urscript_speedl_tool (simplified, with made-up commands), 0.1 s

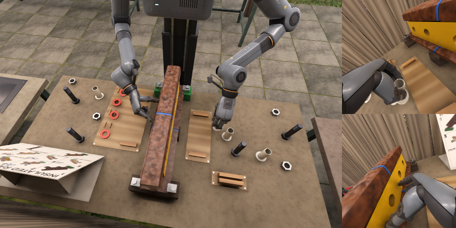R -74 682 420, 86 50 -13, -21 11 -97, 67, tips 17 -10 123, 29 103 125, 6 44 75, -13 40 67. L 202 697 380, -9 100 0, 14 1 99, 23, tips 17 -25 123, 25 -65 124, 6 -65 124, -14 -43 56. Base. Camera 795, 0 86 51, 100 0 0

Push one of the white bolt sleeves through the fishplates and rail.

right: speedl(in_tool([0.000, 0.000, 0.000, 0.00, 0.00, 0.00]), a=5)
right: rq_move(77)
right: set_thumb([0.000, 0.000, 0.000])
right: set_index([0.000, 0.000, 0.000])
right: set_middle([0.000, 0.000, 0.000])
right: set_ring([0.000, 0.000, 0.000])
left: speedl(in_tool([0.027, -0.006, 0.089, 0.00, 0.00, 0.00]), a=5)
left: rq_move(232)
left: set_thumb([0.000, 0.000, 0.000])
left: set_index([0.000, 0.000, 0.000])
left: set_middle([0.000, 0.000, 0.000])
left: set_ring([0.000, 0.000, 0.000])
set_base([0.000, 0.000, 0.00])
